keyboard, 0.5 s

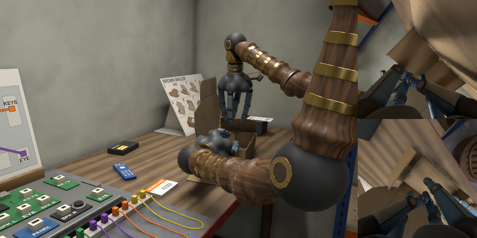R 225 256 1193, 6 99 11, -45 13 -88, 0, tips 0 28 160, 32 5 190, -1 36 190, -32 3 189. L 169 331 1044, 46 14 88, -5 99 -12, 0, tips 0 -28 161, 30 -9 189, -1 -36 190, -29 -8 188. Base. Camera 401, 0 22 98, 100 -1 0

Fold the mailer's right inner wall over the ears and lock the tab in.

R> d7 r19 w25 k9 e15 j5 L> index 1 3 1 ring -3 5 1
